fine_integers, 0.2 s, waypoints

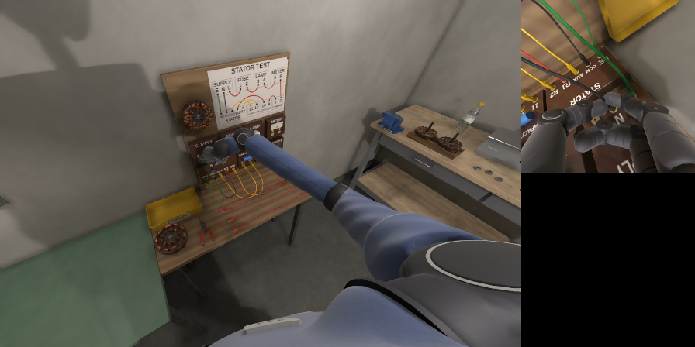R 918 -35 278, 68 21 -70, 22 86 47, 0, tips 0 -12 167, 15 3 172, -15 -25 120. Base. Head -20 45. Camera 133 -33 930, 66 -23 -72, -34 -94 0
91807,-3491,27792,4959,23503,4925,0,0,-1217,16686,1517,339,17159,-1517,-2506,11959,0,0,0,-3424,7920

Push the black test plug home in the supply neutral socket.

92053,-3418,27814,4948,23463,4953,0,0,-1296,16398,1517,-119,17016,-1517,-2530,12001,-21,-4,-3,-3419,7919
